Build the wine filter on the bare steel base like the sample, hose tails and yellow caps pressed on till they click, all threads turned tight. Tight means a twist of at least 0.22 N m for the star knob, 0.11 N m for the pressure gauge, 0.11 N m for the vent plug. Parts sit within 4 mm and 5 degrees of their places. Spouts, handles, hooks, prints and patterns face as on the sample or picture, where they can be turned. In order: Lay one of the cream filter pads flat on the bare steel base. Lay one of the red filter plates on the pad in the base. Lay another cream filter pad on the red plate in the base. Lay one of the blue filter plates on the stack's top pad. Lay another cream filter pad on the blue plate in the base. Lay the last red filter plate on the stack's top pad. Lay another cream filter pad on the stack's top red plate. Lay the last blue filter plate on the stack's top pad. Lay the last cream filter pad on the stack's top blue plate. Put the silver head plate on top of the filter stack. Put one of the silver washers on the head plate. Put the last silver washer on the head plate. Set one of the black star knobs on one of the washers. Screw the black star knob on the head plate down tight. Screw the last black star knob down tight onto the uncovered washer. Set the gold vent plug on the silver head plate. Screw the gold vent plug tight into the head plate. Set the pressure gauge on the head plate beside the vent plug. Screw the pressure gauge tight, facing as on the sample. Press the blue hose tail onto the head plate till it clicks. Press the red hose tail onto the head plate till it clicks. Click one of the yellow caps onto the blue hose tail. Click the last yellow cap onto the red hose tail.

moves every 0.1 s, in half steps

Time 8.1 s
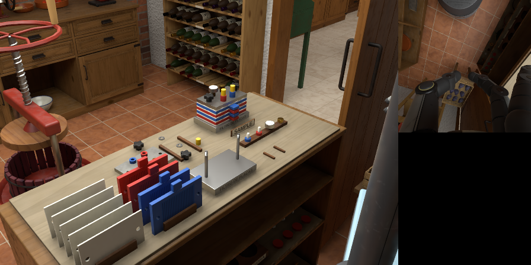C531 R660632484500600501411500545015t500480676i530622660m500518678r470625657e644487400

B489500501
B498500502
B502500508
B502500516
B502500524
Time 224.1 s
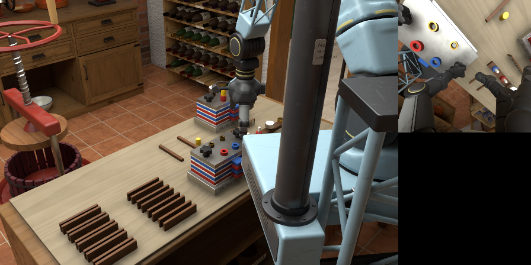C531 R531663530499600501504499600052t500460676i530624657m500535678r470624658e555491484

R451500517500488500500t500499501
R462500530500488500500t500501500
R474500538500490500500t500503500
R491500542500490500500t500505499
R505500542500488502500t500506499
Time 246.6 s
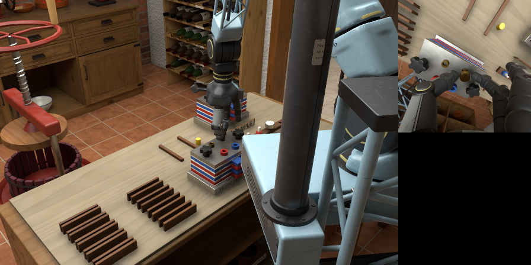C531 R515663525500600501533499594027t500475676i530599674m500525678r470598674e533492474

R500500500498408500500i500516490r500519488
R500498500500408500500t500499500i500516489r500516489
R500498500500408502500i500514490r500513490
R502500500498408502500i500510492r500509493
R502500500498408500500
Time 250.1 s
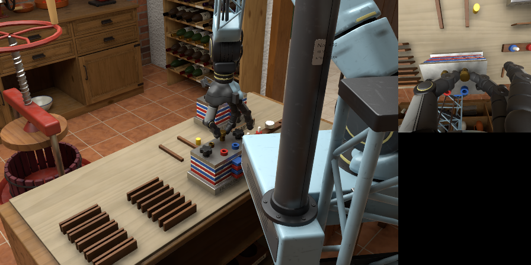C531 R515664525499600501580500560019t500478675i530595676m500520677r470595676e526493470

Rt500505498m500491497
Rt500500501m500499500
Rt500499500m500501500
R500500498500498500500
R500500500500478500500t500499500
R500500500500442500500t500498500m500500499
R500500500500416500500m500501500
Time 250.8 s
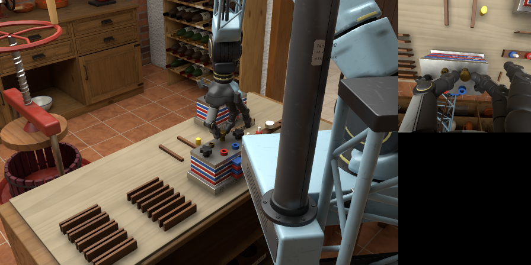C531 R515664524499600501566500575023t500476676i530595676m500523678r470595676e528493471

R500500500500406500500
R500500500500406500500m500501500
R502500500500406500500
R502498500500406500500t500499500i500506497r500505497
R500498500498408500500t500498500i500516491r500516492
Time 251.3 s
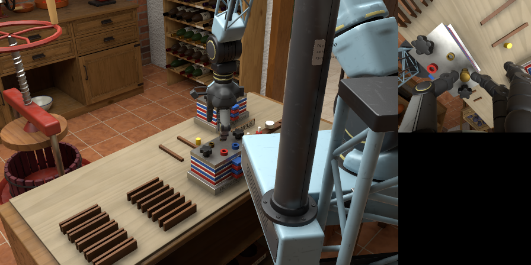C531 R515664524500600501482499598026t500475676i530596676m500524678r470596676e539492477

R500500500498408500500i500517491r500517491
R502500502500406500500i500516490r500520487
R502500500500406502500i500514490r500514490
R500500500500408502500i500512491m500501500r500511491
R500500500500430500500i500509493r500506495
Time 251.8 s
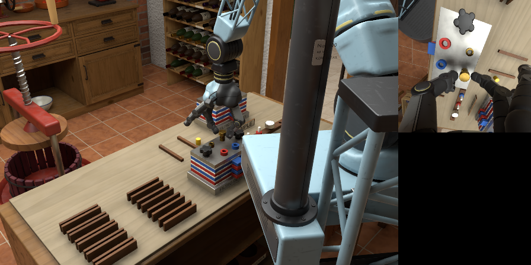C531 R516664524499600501412499548028t500473676i530620661m500524678r470622660e550492483

R500500500500466500500r500502498
Rr500505496
hold
Rr500503497
Rt500503500m500498500
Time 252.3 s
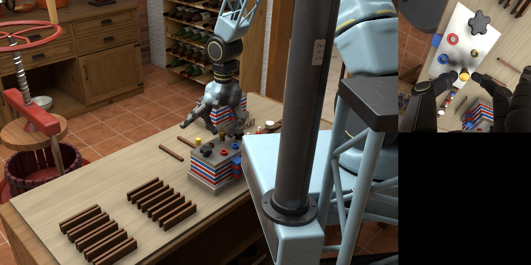C531 R515664524499600501406499534028t500473676i530625657m500525678r470625657e552493484

R500500500500500500500t500505500m500496500
Rt500504500
Rt500501500m500501500
Rt500503499i500499501m500496499r500498502
Rt500508497i500496504m500488496r500493506
R500500500500522500500t500513495i500492507m500480493r500493506
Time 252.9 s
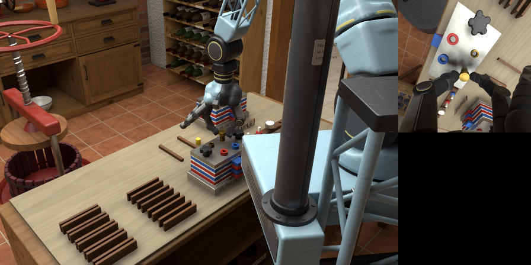C531 R516664525499600501406499534021t500477676i530623658m500520677r470623659e552493484

R500500500500560500500t500513495i500491507m500482493r500492506
R500498500500586500500t500514495i500492506m500481493r500492506
R500498498500594500500i500492506r500492506
R500498498500594500500t500514495i500492505r500492505
R500498500500594500500i500492505r500492505
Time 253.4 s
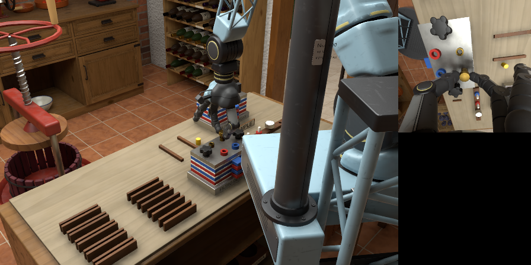C531 R516664525499600501454499589019t500478675i530611668m500520677r470611668e543492479

R500500500500594500500i500494504r500492505
R500498500500594500500i500493504r500492505
R500498498500594500500t500513496m500482493r500492504
R500500498500592498500
R500500498498592498500t500512496i500497501r500496502
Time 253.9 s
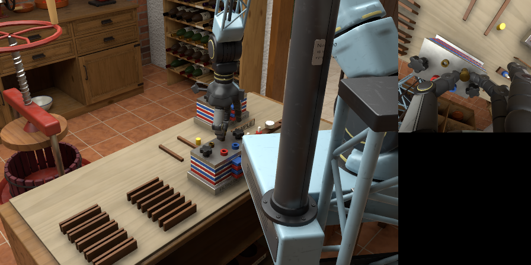C531 R516664525499600501541499591018t500478675i530601674m500520677r470598675e532492474

R500500498500594500500t500511496i500497501m500483494r500496502
R500500500500572500500t500510496i500497501m500484494
R500498498500534500500t500509497i500496502m500485495
Rm500486495
Rt500508497i500497501
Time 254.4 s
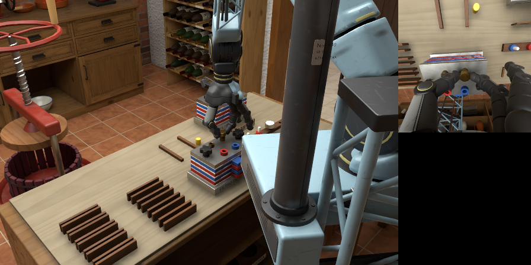C531 R515664525499600501581500559019t500478676i530596676m500520677r470595676e526493470

Rm500487495
R500500500t500504499i500500499m500493498
Rt500501500i500502500m500499500
R500500498500498500500t500499500m500501500
Ri500501500
R500500500500478500500t500499500
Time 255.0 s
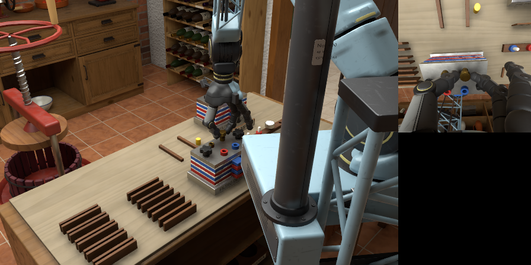C531 R515664524500600501579500562023t500477676i530596676m500523678r470595676e526493470

R500500500500442500500t500498500m500501500
R500500500500416500500t500497500m500502500
R502500500498406500500
R502500500498406500500
R500500502500406502500t500499500i500509495r500510495
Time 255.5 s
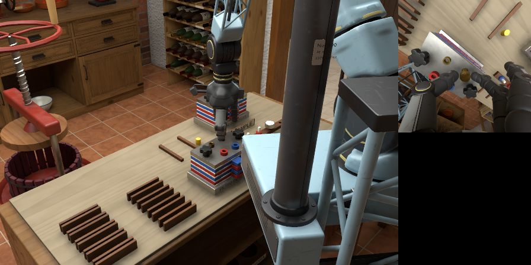C531 R515664524500600501509499600027t500474676i530596676m500525678r470595676e534492475

R500498500500406502500t500499500i500517490r500517491
R502498500500408500500t500499500i500519489r500521487
R502500500500408500500i500518488r500519487
R500500500500406500500i500512490
R500500500498406500500i500507494r500508493
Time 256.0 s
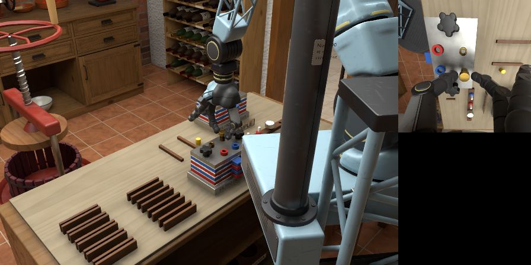C531 R515664524500600501428499569028t500473676i530619662m500525678r470621660e545492481

R500500500498408500500i500505496r500504496
R500500500500430500500r500503497
R502500500500466500500r500505496
Ri500502498
R500500500
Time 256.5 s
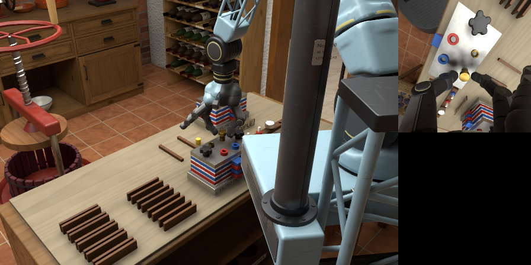C531 R516664524500600501406500533028t500473676i530624657m500525678r470624658e551493484

Rr500501499
Rt500504500m500497500
R500500500500500502500t500502499m500498499
Rt500506498i500496503m500491497r500497502
R500500500500500500500t500501500i500499500m500498500r500500499
Rt500502500m500498500r500501499
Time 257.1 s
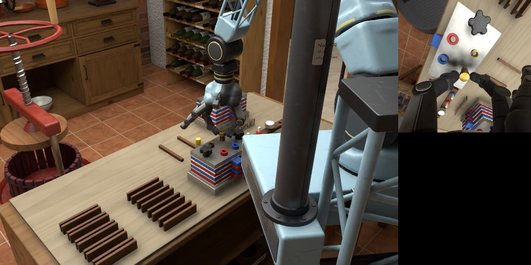C531 R516664525499600501406499534022t500476675i530622659m500521677r470622659e552493484

Rt500507498i500497502m500491497r500497503
R502500500500522500500t500513496i500496504m500483494r500495505
R500500500500560500500t500514495i500494505m500481493r500493506
R500498500500586500500t500513495i500492506m500480492r500492506
R500500500500594500500t500513495i500492506r500492506
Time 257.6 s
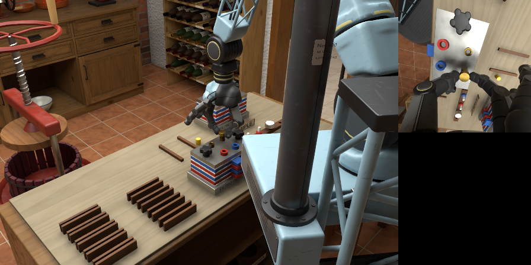C531 R516664525499600500425499567019t500478675i530617663m500520677r470617663e547492482

R500500498500594500500i500492505r500492506
R500498498500594500500i500492505r500492505
R500500498500594498500i500492505r500492505
R500500498500594498500i500493504r500492505
R500498498500592500500i500493504r500492505
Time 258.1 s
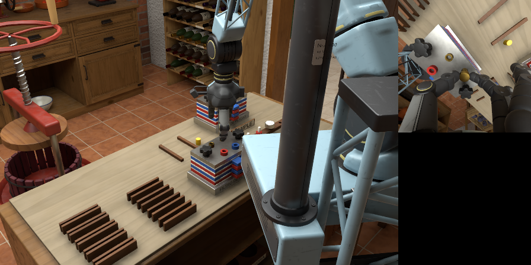C531 R515664525500600500506500600019t500478675i530605671m500520677r470605671e536492476

R500500498500592500500i500493504
R500500498500594500500
R498498498500594498500i500494503r500499500
R500500498500572498500
R500500498500534500500
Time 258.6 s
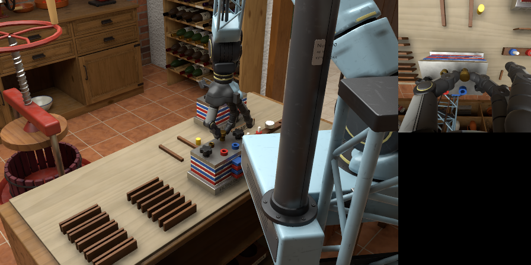C531 R515664525500600501578500562019t500478675i530596675m500520677r470599675e526494471

Ri500498501r500497501
hold
hold
Rr500497501
Rt500510497m500485495r500498501
Rt500503499m500495499r500501500
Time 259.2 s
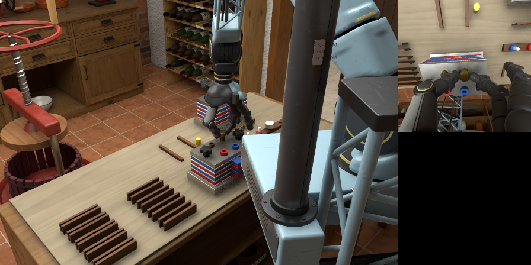C531 R515664525499600501580500560019t500478675i530595676m500520677r470595676e526494470

R500498498500498500500t500499500m500501500
hold
R500500500500492500500t500499500
R500500500500460500500t500499500m500500499
R500500500500426500500t500498500
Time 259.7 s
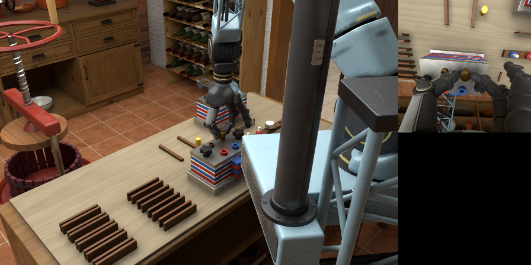C531 R515664524500600501571500570023t500477675i530595676m500523677r470597676e527493471

R502500500500410500500
R500500500500408500500
R500500500500406500500
R500500500498406500500
R502500500498408500500
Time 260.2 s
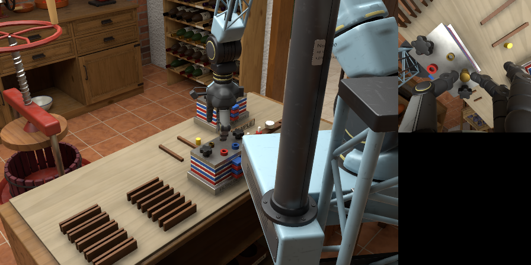C531 R515664524500600501482499598025t500475675i530595676m500523677r470597676e537492477

R502500500500408502500
R500498500500406502500
R502498500500406500500i500507497m500500501r500506497
R502500500500408500500t500499500i500511494r500510494
R500500500498414500500i500519489m500501501r500515491
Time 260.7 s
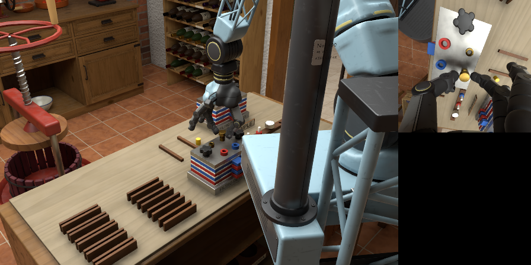C531 R515664524500600501412499548025t500475675i530602672m500523678r470604672e548492482

R500500500498446500500t500498500i500519488m500502500r500516490
R500500502500482500500i500517489m500502500r500515489
Ri500511492r500511491
Ri500506495
Rt500501500i500503497m500499500r500507494
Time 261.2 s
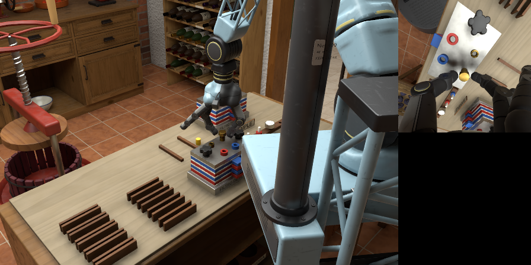C531 R516664525500600501406500534029t500473676i530623659m500525678r470618663e552493484

Rt500504500m500496500
R500500498500500500500
Rt500504500i500501499m500496500
Rt500502499i500499501m500496499r500501499
Rt500507498i500494505m500489496r500497503
R500500500500508500500t500512495i500493506m500481492r500493506
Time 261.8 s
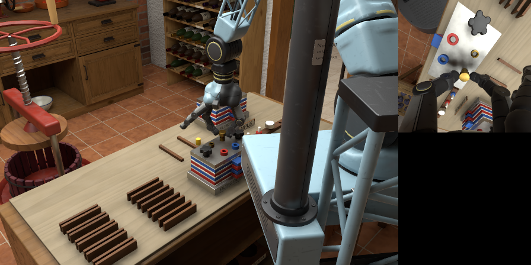C531 R516664524500600501406500534021t500476675i530623658m500521677r470623659e552493484

R500500500500540500500t500513495i500492506m500481492r500490508
R500500500500576500500t500513495i500492506m500480492
R500498500500592500500i500492506m500481493r500492506
R500498500500594500500i500492505r500492505
R500500500500594500500i500492505r500493505
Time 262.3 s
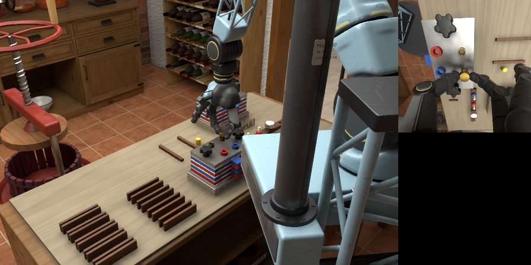C531 R515664525499600500439499579019t500478675i530612667m500520677r470612667e544492480

R500498498500594500500i500492505r500494504
R500498498500592500500i500492505r500495503
R500500498500592498500i500492505r500498501
R500500498500594498500
R500500498500594500500i500496502r500498501
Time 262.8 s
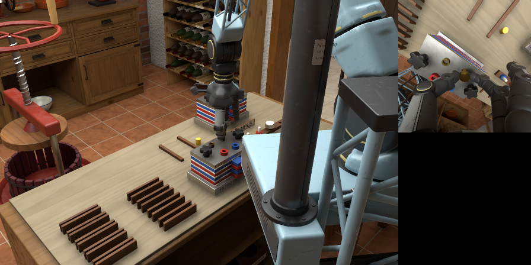C531 R515664525499600500533500595019t500478675i530599675m500520677r470605672e533493475

R500500498500592500500
R500500498500586500500
R500498498500554500500t500512496i500498500m500480492r500497501
R500498498500518500500
hold
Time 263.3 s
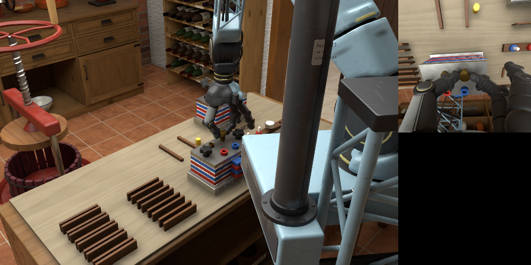C531 R515664525499600501581500559019t500478675i530595676m500520677r470600674e526494471

Ri500499500r500496502
Rt500509497m500485495r500497501
Rt500503499m500495498r500499500
Rt500499500i500501500m500501500r500502499
R500500498500498500500
R500500498500492500500t500499500
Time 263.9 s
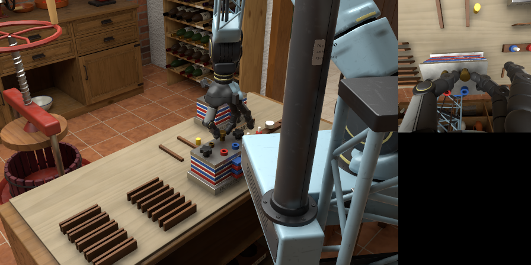C531 R515664524499600501579500561022t500477675i530596676m500523678r470600674e526493471

R500500500500460500500t500499500m500500499
R500500500500426500500t500498500
R502500500500410500500
R502500500500406500500
R500500500500406500500
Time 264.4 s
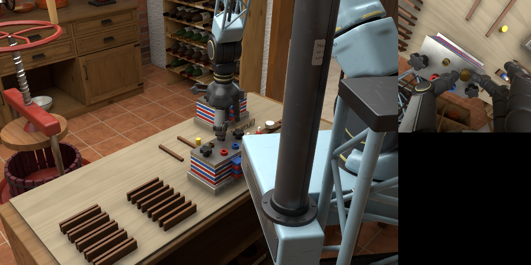C531 R515664524500600501518499598025t500475675i530596676m500523677r470600674e534492475

R500500500498408500500
R500500500498408500500
R502500500500406500500m500500501
R502498500500406500500
R500498500500408500500t500499500i500511494m500501501r500509495
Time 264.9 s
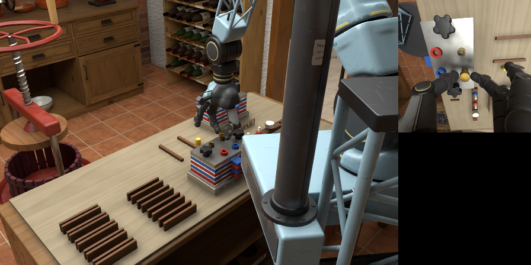C531 R515664524500600501441499581025t500475675i530596676m500523678r470600674e544492480

R500500502500408500500i500515492r500513492
R502500500498414500500i500517490m500501500r500516490
R502500500498446502500t500499500i500515490r500515489
R500500500500482502500i500513490m500501500r500511491
Ri500511492m500501500r500508494
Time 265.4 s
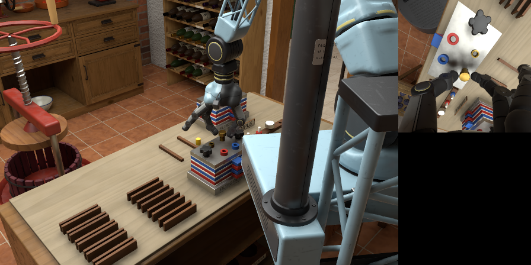C531 R516664524499600501406499534027t500474675i530619661m500524678r470621660e552493484

hold
Rt500501500i500504497m500499500r500503498
R502500500500500500500t500504500m500495500r500501499
hold
Rt500501500m500498499
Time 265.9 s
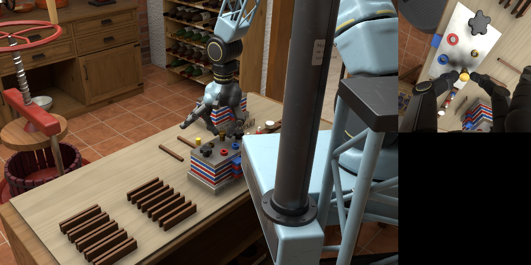C531 R516664524500600501406499534022t500476676i530625657m500521678r470624657e552493484

Rt500505499i500498502m500491497r500496503
Rt500511496i500494505m500483493r500493506
R500500500500508500500t500514495i500490508m500479492r500492506
R500500500500540500500m500481492r500492506
R500498500500576500500i500492506m500480492r500492506
R500498500500592500500i500492505r500492505
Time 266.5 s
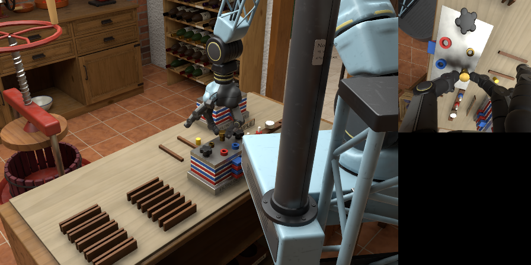C531 R515664524499600501420499560019t500478675i530615665m500520677r470614665e548493483

R500500500500594500500i500492505r500492505
R500500500500594500500t500513495i500492505r500492505
R500498498500594500500i500492505r500492505
R500500498500592498500i500492505r500492505
R500500498500592498500i500493504r500491504
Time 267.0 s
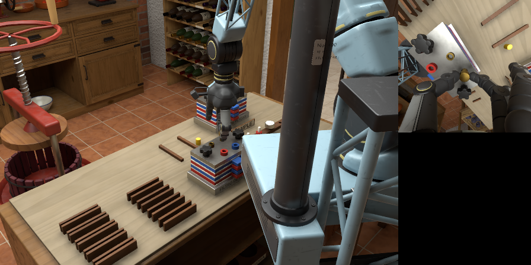C531 R515664525499600501497499600019t500478675i530602673m500520677r470602673e537492477

R500498498500594500500
R500500498500594500500
R500500498500592500500
R500498498500586500500i500499500r500499501
R500500498500554500500
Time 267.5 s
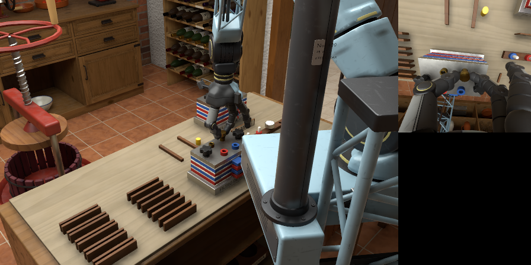C531 R516664525499600501575500566019t500478675i530598675m500520677r470595676e527493471

Ri500498500
Ri500497501
hold
Rt500509497i500499500m500485495
Rt500503499i500501500m500495498
Rt500499500m500501500
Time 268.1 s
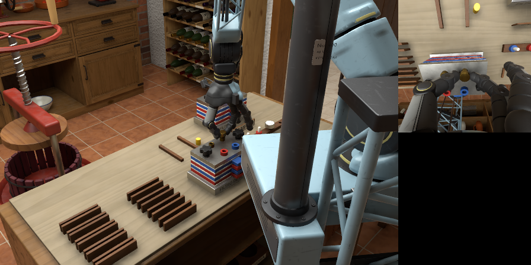C531 R515664525499600501580500560020t500478675i530596676m500521677r470595676e526494471

R500500498500498500500
R500500498500492500500t500499500
R500500500500460500500t500499500m500500499
R500500500500426500500t500498500
R500500500500410500500
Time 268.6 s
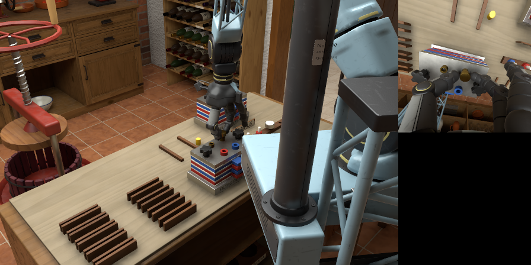C531 R515664524499600501552499586024t500476675i530596676m500523677r470595676e529493472

R502498500500406500500t500499500
R500498500498406500500
R500500500498406500500
R502500500500408500500m500500501
R502500500500408500500
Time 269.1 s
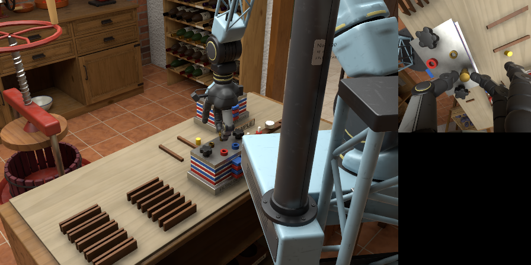C531 R515664524500600501465499594025t500475675i530596676m500523677r470595676e540492478

R500500500500406500500
R500500500498406500500i500505497r500506497
R502500500498408500500t500499500i500515491m500501500r500516491
R502500502500414502500i500515491
R500500500500446502500t500498500i500515490r500515491
